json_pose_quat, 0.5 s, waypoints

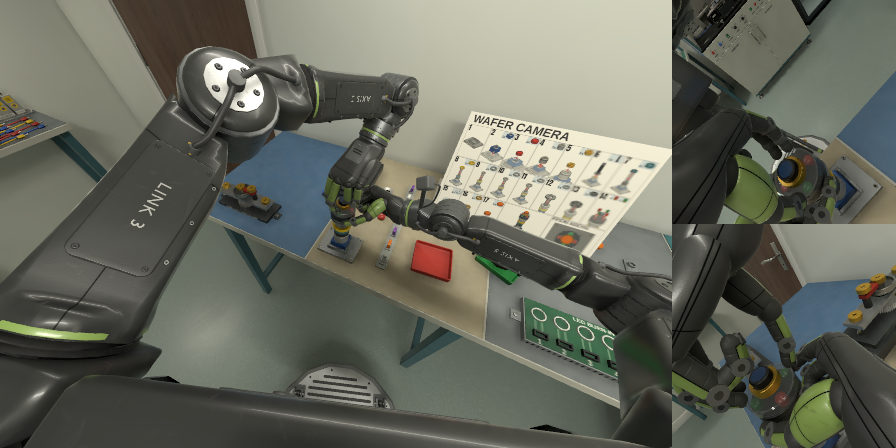R 466 21 149, -20 90 -39, 98 22 0, 35, tips 15 13 125, 14 81 125, 6 45 64, -11 43 57, -22 41 52. L 467 25 187, -2 2 -100, 79 -61 -3, 45, tips 15 -17 124, 24 -76 125, 6 -76 125, -10 -40 66, -21 -39 60. Base. Head 6 50. Camera 101 6 544, 63 6 -77, 10 -99 0
{"right": {"position": [0.466, 0.021, 0.149], "rotation": [0.431, -0.522, -0.651, -0.343], "gripper": 0.035, "thumb": [0.015, 0.013, 0.125], "index": [0.014, 0.081, 0.125], "middle": [0.006, 0.045, 0.064], "ring": [-0.011, 0.043, 0.057], "little": [-0.022, 0.041, 0.052]}, "left": {"position": [0.467, 0.025, 0.187], "rotation": [0.015, -0.898, -0.439, 0.005], "gripper": 0.045, "thumb": [0.015, -0.017, 0.124], "index": [0.024, -0.076, 0.125], "middle": [0.006, -0.076, 0.125], "ring": [-0.010, -0.040, 0.066], "little": [-0.021, -0.039, 0.060]}, "base": [0.000, 0.000, 0.000], "head": [0.101, 0.880]}

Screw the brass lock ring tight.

{"right": {"position": [0.465, 0.021, 0.150], "rotation": [0.432, -0.522, -0.651, -0.343], "gripper": 0.019, "thumb": [0.017, 0.021, 0.124], "index": [0.015, 0.074, 0.125], "little": [-0.021, 0.041, 0.053]}, "left": {"position": [0.465, 0.024, 0.186], "rotation": [0.011, -0.899, -0.438, 0.006], "gripper": 0.035, "thumb": [0.015, -0.022, 0.124], "index": [0.024, -0.072, 0.125], "middle": [0.006, -0.071, 0.125], "ring": [-0.010, -0.040, 0.065]}}
